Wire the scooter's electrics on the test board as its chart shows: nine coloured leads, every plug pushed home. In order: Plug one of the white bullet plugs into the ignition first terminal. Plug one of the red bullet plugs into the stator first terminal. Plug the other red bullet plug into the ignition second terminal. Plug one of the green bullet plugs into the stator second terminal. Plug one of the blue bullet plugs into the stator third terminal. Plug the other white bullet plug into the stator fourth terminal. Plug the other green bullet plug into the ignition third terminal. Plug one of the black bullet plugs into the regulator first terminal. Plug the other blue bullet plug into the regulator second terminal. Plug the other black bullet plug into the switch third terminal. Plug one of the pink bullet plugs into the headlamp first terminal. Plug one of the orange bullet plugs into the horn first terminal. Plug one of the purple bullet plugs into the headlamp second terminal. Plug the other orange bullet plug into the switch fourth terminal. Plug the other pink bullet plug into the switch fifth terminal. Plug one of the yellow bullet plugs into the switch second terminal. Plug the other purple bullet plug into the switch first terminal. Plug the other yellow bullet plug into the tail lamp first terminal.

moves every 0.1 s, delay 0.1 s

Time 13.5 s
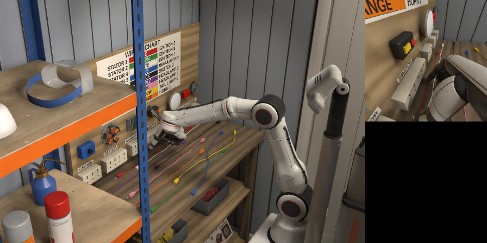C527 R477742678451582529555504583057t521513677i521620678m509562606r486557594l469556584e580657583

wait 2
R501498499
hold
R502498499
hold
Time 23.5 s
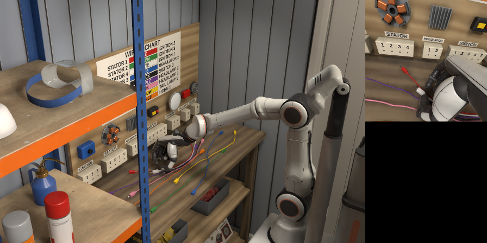C527 R480749633467591474439501579010t525544654i525589656m509562605r486557594l470556585e602650572

R497509499
R500509499
R501507499
R501504500
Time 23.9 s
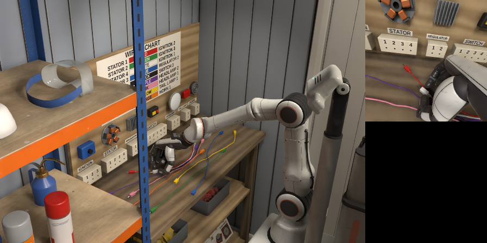C527 R478753632467591473437500578010t525544654i525589656m509562605r486557594l470556585e600651574

R501503500
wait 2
R500500500
Rt499499501
Rt499502501i500497500
Rt499505501i500495500
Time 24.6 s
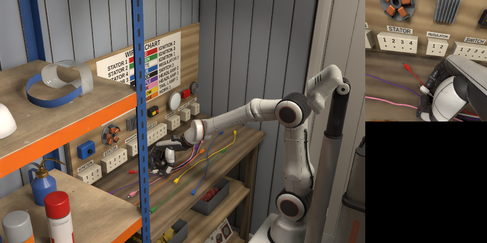C527 R478755632467591473437500578010t525544654i525589656m509562605r486557594l470556585e599651574

hold
Rt500504500i501495500
Ri501495500
Rt500502500i501495500
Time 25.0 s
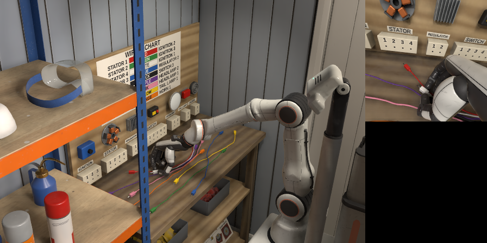C527 R478755632467591473437500578003t525548655i525585657m509562605r486557594l470556585e599651574

Rt499499500i500495500
Rt500501500i500498499r500500499
Rt500505498i501494497m500500497r500501496l501500497
Rt501510496i502491495m500499495r500500496
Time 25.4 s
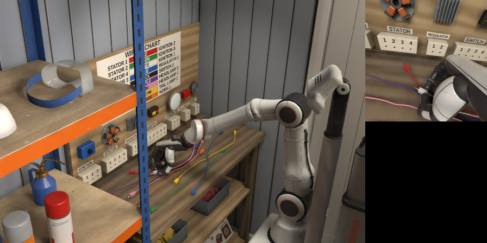C527 R478755632467591473438500578001t525549654i526580657m509562605r486557594l470556585e599651574

Rt501510496i502490495r500500496l501501496
Rm500500495r500500496l501501496
Rm500500495r500500496
Rt501509497r500500496l501501497
